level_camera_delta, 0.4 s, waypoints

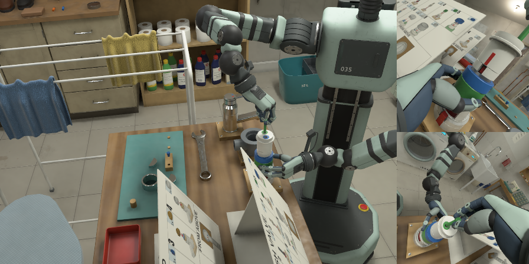R 159 697 925, 7 100 4, 78 -3 -63, 3, tips 13 32 105, 21 48 106, 6 47 105, -9 36 46. L 166 858 911, -91 8 40, 41 2 91, 52, tips 16 -8 105, 20 -73 107, 6 -72 105, -9 -37 47. Base. Camera 950, -3 62 78, 100 6 0

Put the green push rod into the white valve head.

R499507498501500499497t503514495i498491497m499494497r500500500 L499508501502499499486t500461488i498511500m498523494r500500500 B500500500
